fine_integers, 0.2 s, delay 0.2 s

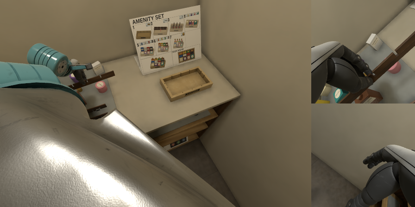R 139 -321 733, 0 -1 -100, 88 -48 0, 96, tips 15 -12 123, 21 106 124, 4 106 125. L 180 538 1027, -1 0 -100, -44 -90 1, 0, tips 16 -39 124, 24 -53 125, 5 -52 125. Base. Head 40 58. Camera 86 44 1471, 40 34 -85, 65 -76 0
13929,-32060,73303,26980,16010,-50,9600,1504,-1204,12307,2121,10565,12424,405,10633,12532,18048,53777,102698,30536,-7150,-130,0,1575,-3909,12407,2395,-5341,12509,547,-5249,12521,0,0,0,7016,10158

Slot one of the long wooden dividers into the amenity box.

13914,-32073,73302,26981,16009,-49,9600,1500,-1198,12309,2123,10560,12426,403,10630,12534,26895,48139,101196,30517,-7182,-75,0,1809,-5421,11869,2155,-4549,12215,517,-4434,12111,-1,-9,3,6994,10155
